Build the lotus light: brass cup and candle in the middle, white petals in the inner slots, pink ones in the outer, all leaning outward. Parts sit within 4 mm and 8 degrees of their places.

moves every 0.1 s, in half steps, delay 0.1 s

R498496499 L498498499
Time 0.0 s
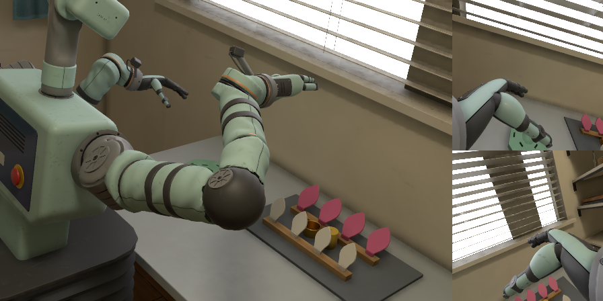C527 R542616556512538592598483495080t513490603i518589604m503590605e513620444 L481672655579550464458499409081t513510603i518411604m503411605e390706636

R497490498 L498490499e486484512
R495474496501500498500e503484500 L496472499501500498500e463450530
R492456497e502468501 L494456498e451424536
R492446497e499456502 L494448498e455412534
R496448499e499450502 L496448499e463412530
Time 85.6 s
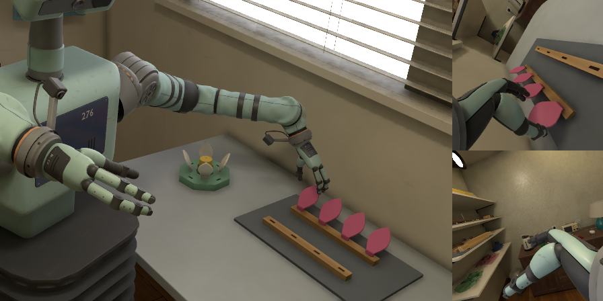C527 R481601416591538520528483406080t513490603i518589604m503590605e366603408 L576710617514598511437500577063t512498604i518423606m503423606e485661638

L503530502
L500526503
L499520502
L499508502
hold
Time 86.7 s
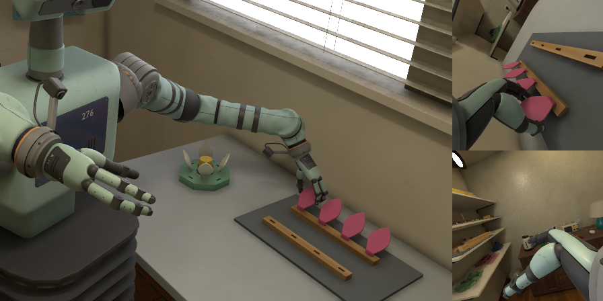C527 R481601416591538520528483406080t513490603i518589604m503590605e366603408 L577718618514598511437500577050t513493605i518429605m503431605e486666634

Lt500497500i500501500m501500500
Lt500496500
L497486500t500494500i500503500
L500476500i500504500m500502500
L500468500
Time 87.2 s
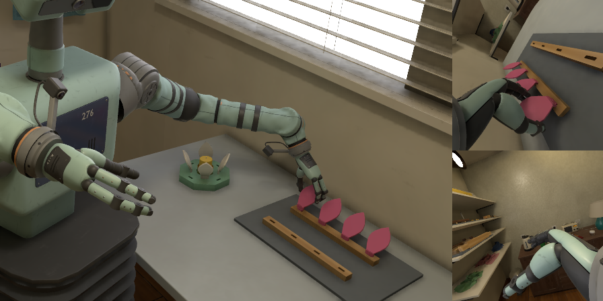C527 R481601416591538520528483406080t513490603i518589604m503590605e366603408 L577717618514598512437500577051t513493605i518428605m504430606e486666635

L499462502t501495500
L500456503
L502456501m500502499
L500470500
L497488500
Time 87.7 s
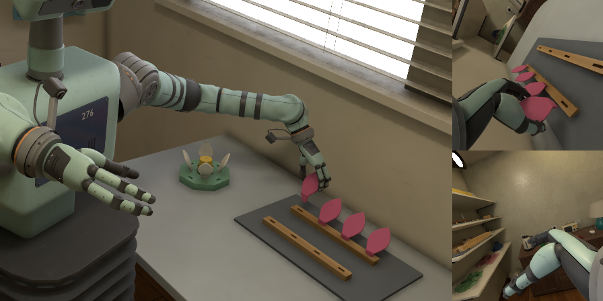C527 R481601416591538520528483406080t513490603i518589604m503590605e366603408 L578707618514598511437500577050t513492605i518428605m504432605e487661637

hold
hold
L488466506500496500500
L473438517499488502500
L440446538498470503500
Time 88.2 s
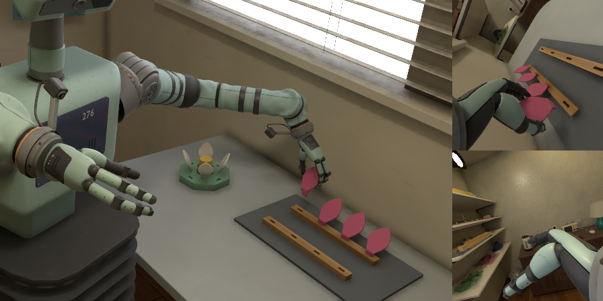C527 R482601416590538520528483406080t513490603i518589604m503590605e366603408 L576702620514598512435500576049t513492605i518428605m504433605e486658639

L411466553496452502500e397476538
L396482563496444502500
L394492566495442504500
L394496566495440504500
L395498564496440502500e388498494
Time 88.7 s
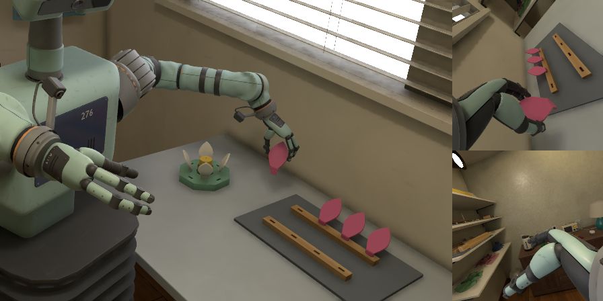C527 R481601416591538520528483406080t513490603i518589604m503590605e366603408 L551696635505599512408500538049t513492605i518428605m504433605e460651647

L397498566496440502500e387530474
L396498567495438504500e398554457
L396498567496438502500e410564443
L394500566494440501500e418550442
L394502566494440501500e430542441
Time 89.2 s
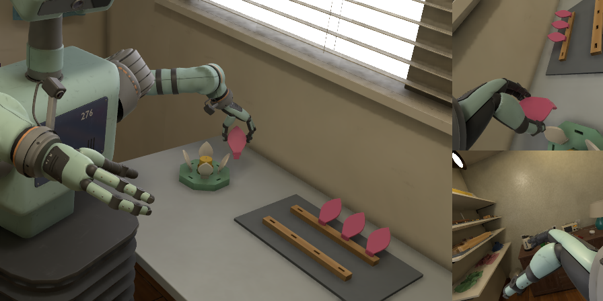C527 R481601416591538520528483406080t513490603i518589604m503590605e366603408 L523695653499600509402500482049t513492605i518428605m504433605e431660639

L395506564496440502500e437530444
L396514563496440499500e454538438
L402524562496442499500e464542438
L420544551497454500500e476540445
L442562534497468500500e488534456
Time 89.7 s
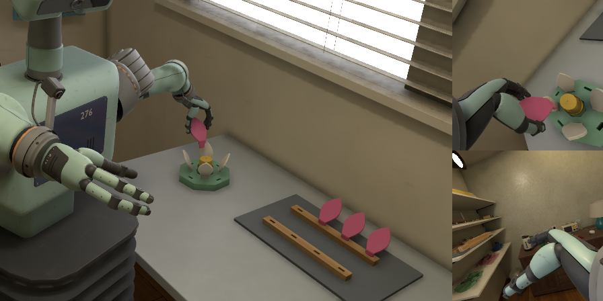C527 R481601416591538520528483406080t513490603i518589604m503590605e366603408 L495699669497600503425500434049t513492605i518428605m504433605e415670623

L471564516499482502500e494522471
L492554504e500516483
L500530500
hold
hold
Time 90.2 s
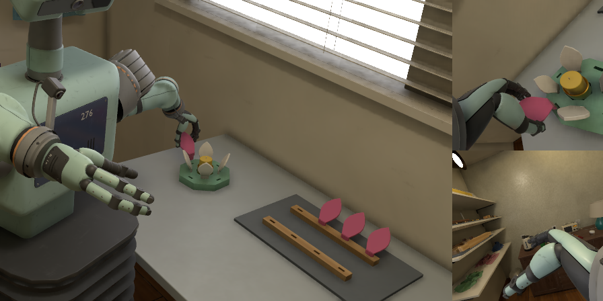C527 R481601416591538520528483406080t513490603i518589604m503590605e366603408 L490712673496600501433499426049t513492605i518428605m504433605e414675616

L500498500
L500500500
L502504501498498499500
L502510501
L502510501500500497500
L501506498
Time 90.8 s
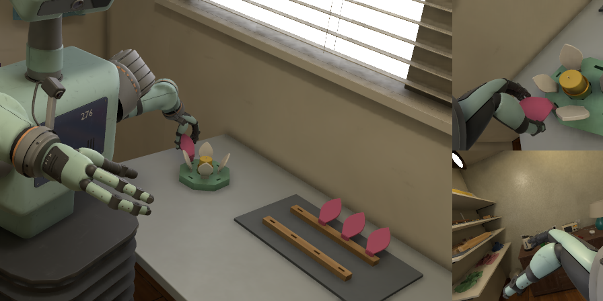C527 R481601416591538520528483406080t513490603i518589604m503590605e366603408 L490714673497600501433499425049t513492605i518428605m504433605e414676615

L501504498500500500500
L500506500
L500508500t500495500i499504500m500500501
L501508498
L501508498
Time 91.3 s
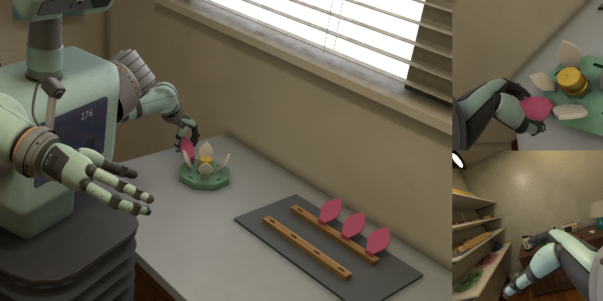C527 R481601416591538520528483406080t513490603i518589604m503590605e366603408 L490716673498600501433499425050t513492605i518428605m504432605e415677614

L501508498
L503506500
L502504501
L500502500
hold
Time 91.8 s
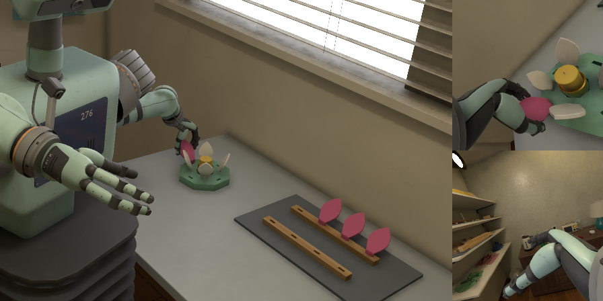C527 R481601416591538520528483406080t513490603i518589604m503590605e366603408 L490719673498600501433499426050t513492605i517428605m504432606e415678614

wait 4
L502498501
hold
hold
L501498498
hold
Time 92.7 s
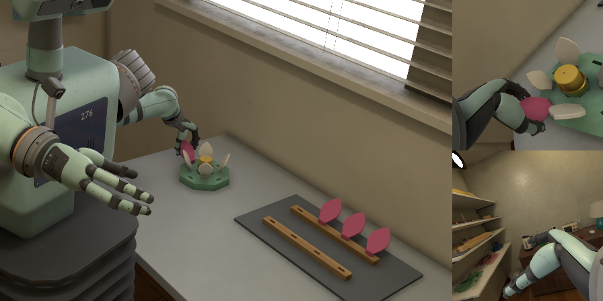C527 R481601416591538520528483406080t513490603i518589604m503590605e366603408 L490719673498600501433499425050t513492605i517428605m504432606e415678613

Lt499496500
Lt500499500i500501500
Lt500501500i500499500m500499500
Lt501501500i500498500m500498500
Lt501502500i500498500m500497500
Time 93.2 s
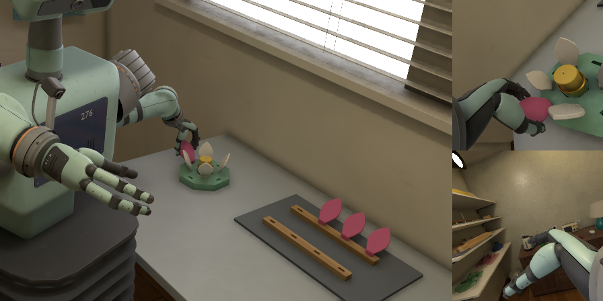C527 R481601416591538520528483406080t513490603i518589604m503590605e366603408 L490719673498600501433499425051t512493605i517427605m504432606e415678613

Lt500503500i500497500m500497500
Lt500504500i500497500m500496500
Lt500502500i500499500m500494500
Lt500501500
hold
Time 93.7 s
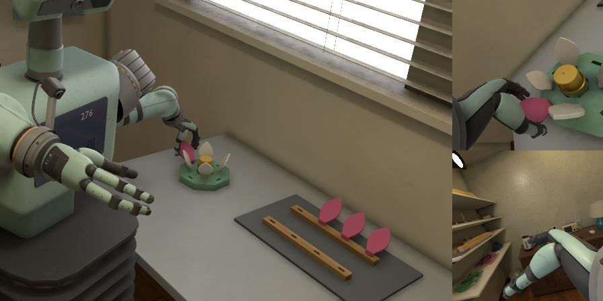C527 R481601416591538520528483406080t513490603i518589604m503590605e366603408 L490719673498600501433499425059t513497605i517424605m504426606e415678613

Lt500501500
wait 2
L502462501
L507430498
L529428484493500502500
L555444473485498504500t500499500i500503500m500502500
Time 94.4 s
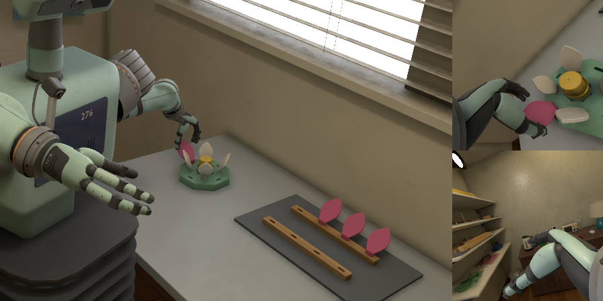C527 R481601416591538520528483406080t513490603i518589604m503590605e366603408 L491711672498600501433499425061t512497605i517424605m504424606e414675616

L576470464478496503500t500493500i500508500m500508500e554488555
L588490458474494505500t500490500i500512500m500512500e571496552
L593498454471494506500t500490499i500512500m500512499e580496549
L593500454470496503500t500490499i500512500m500513499
L593500454470496503500t500490500i500512500m500513500
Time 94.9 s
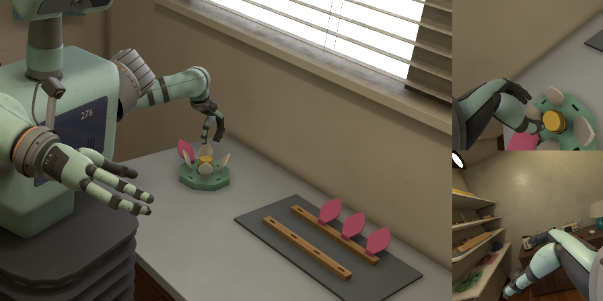C527 R481601416591538520528483406080t513490603i518589604m503590605e366603408 L511704662494598480437481425042t513489605i517435605m504434606e429671631

L592500453470494503500t500490500i500505500m500505500
L592500453470494503500t500490500i500505500m500505500e589498521
L590500455470494503500t500496499i500505499m500503499e592502511
L590500455472494501500t501500500i500502500m500502500e591500505
L592500453472494501500t500501500i500501500e591498498
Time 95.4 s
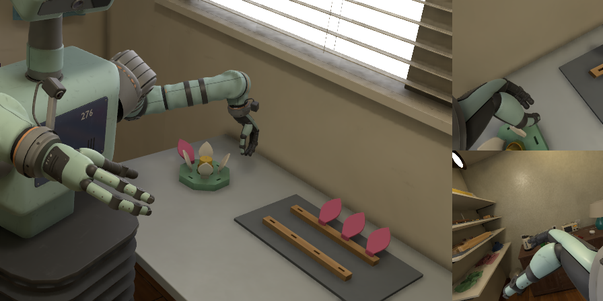C527 R481601416591538520528483406080t513490603i518589604m503590605e366603408 L536705648492588453442458431017t513476604i517447605m504446605e454670638

L590502452472496501500t501490498i500506498m500503499e590500489
L589500454472496501500t500499500i501500500m500501500e591502481
L589500454472494501500t500496499i500502499m500502499
L589502454471494499500t499502501i500496501m500499500
L587502453471494499500
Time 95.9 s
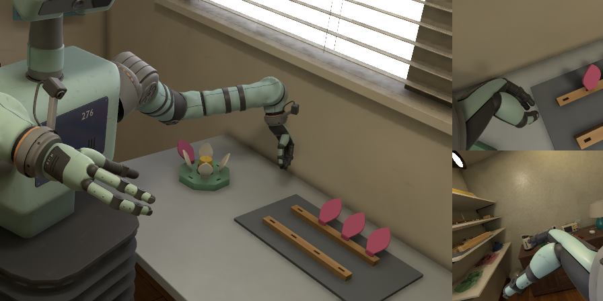C527 R481601416591538520528483406080t513490603i518589604m503590605e366603408 L562706635493571430446438443011t513473604i518450605m504448605e480669635

L588502451473494500500m500499501
L584508450476494499500
L576516451481496499500
L549530454491498498500
L520538463498498499500
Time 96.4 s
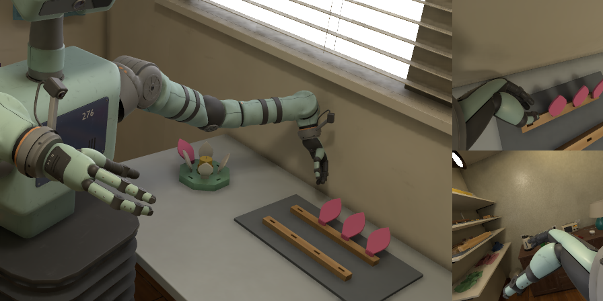C527 R481601416590538520528483406080t513490603i518589604m503590605e366603408 L585708622496552414449425457014t513474604i518447605m504447605e505666622

L503526480
L498508493
hold
hold
hold
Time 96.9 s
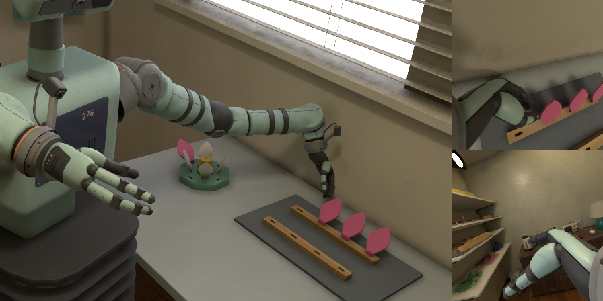C527 R481601416591538520528483406080t513490603i518589604m503590605e366603408 L588714617497551414449425458014t513474604i518447605m504447605e508667618

hold
hold
L496494499
hold
hold
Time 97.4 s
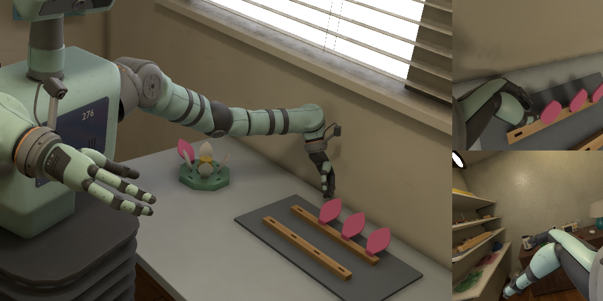C527 R481601416590538520528483406080t513490603i518589604m503590605e366603408 L588714616497551414449425457014t513474604i518447605m504447605e508668619

L497498500
hold
L501502488
L504510468498500499500
L506514458
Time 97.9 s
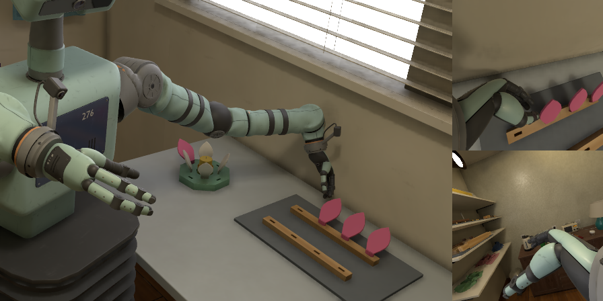C527 R481601416591538520528483406080t513490603i518589604m503590605e366603408 L588714616497551414449425457014t513474604i518447605m504447605e508668618

L508514456
L506512462
L504508471
L501504481
L499500492
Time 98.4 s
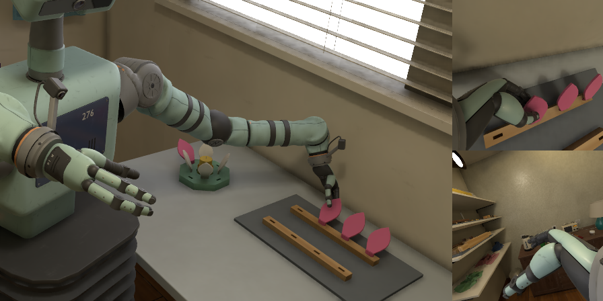C527 R481601416590538520528483406080t513490603i518589604m503590605e366603408 L591718605497551414449425458014t513474604i518447605m504447605e508672614

hold
L498498499
Lt500495500i500504500m500505500
L497496500
Lt500495500i500505500m500506500
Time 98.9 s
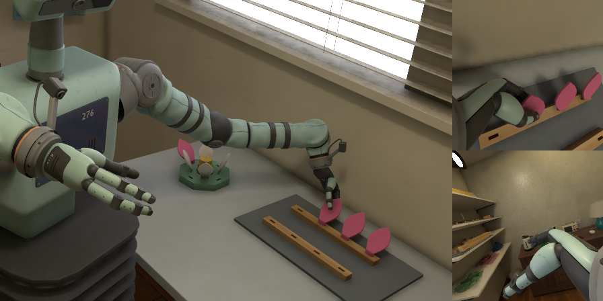C527 R481601416591538520528483406080t513490603i518589604m503590605e366603408 L591719604497551414449425458012t513473604i518448605m504448606e508673614

Lt500496500i500505500m500506500
Lt500496500i500505500m500506500
Lt500501500i500505500m500501499
Lt500497499i500501499m500502498
hold
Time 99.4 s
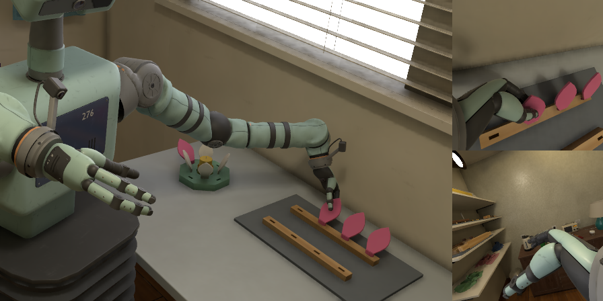C527 R481601416591538520528483406080t513490603i518589604m503590605e366603408 L591719604497550414449425458003t513470605i518454606m503455606e508673614

L498492499
L500482500m500501500
L499472502i500501500
L499466502e500496503
L499458502e502494504
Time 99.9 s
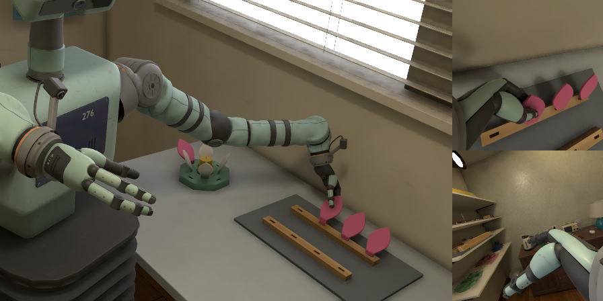C527 R481601416591538520528483406080t513490603i518589604m503590605e366603408 L591716604497551414449425458003t513469605i518453605m503454606e507672615

L499454502
L499462502
hold
hold
L498496499
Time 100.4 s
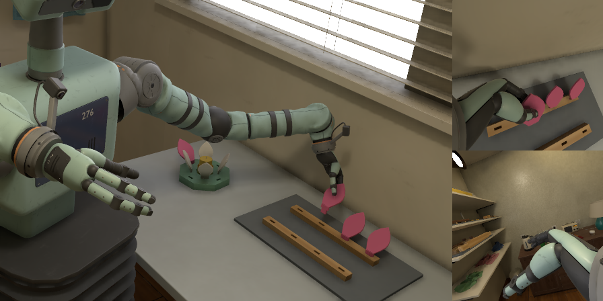C527 R481601416591538520528483406080t513490603i518589604m503590605e366603408 L591707604497551414449425458002t513469605i518453605m503454606e507670616

hold
L487484500500504500500
L470460503500510500500
L439456505501526498500
L405474507501548496500
L385492514499562494500
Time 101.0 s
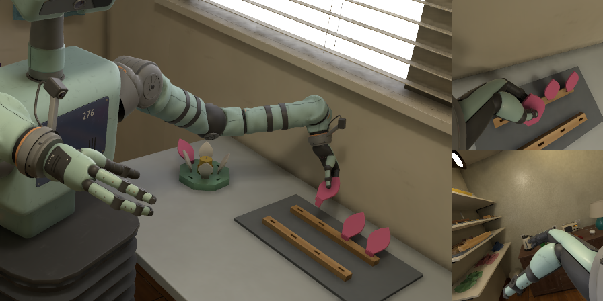C527 R481601416590538520528483406080t513490603i518589604m503590605e366603408 L585702605489551415444426462002t513469605i518453605m503454606e503670621

L379500523498568496500e445504537
L382502535498570496500e449496535
L387502548498570496500e454486536
L388500557498570496500e457480535
L390502561498570496500
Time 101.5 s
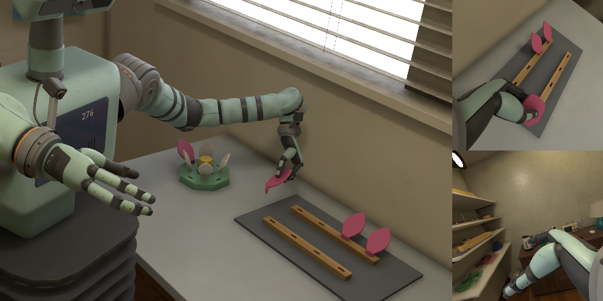C527 R481601416591538520528483406080t513490603i518589604m503590605e366603408 L552702613445553436429429502002t513469605i518453605m503454606e487670631

L397502568498570496500e461456543
L411502581495570496500e472436544
L427506588496564499500e486442532
L447516585497550500500e503462517
L468530563498534499500e509492502
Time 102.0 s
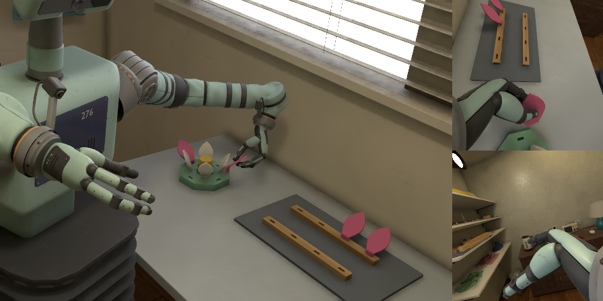C527 R481601416591538520528483406080t513490603i518589604m503590605e366603408 L526704634419555478442433546002t513469605i518453605m503454606e478659641

L487542530498516499500e514520488
L495538506500506500500e509528484
hold
L498500499
hold
